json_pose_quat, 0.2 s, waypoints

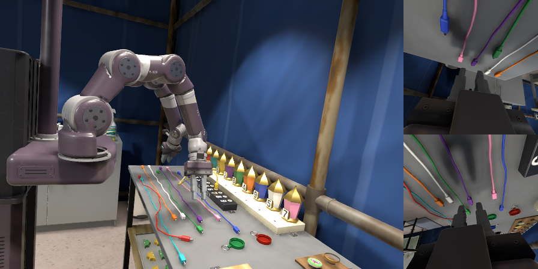R 430 -153 899, -4 -45 -89, 99 -11 1, 23. L 445 361 899, -5 60 -80, -99 -15 -6, 22. Base. Camera 81 -902 1223, 40 91 -12, 91 -39 12
{"right": {"position": [0.430, -0.153, 0.899], "rotation": [0.158, 0.725, 0.649, -0.169], "gripper": 0.023}, "left": {"position": [0.445, 0.361, 0.899], "rotation": [0.227, -0.724, 0.612, 0.223], "gripper": 0.022}, "base": [0.000, 0.000, 0.000]}

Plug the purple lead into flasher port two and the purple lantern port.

{"right": {"position": [0.423, -0.158, 0.883], "rotation": [0.215, 0.678, 0.670, -0.215]}, "left": {"position": [0.436, 0.366, 0.882], "rotation": [0.260, -0.668, 0.645, 0.264]}}
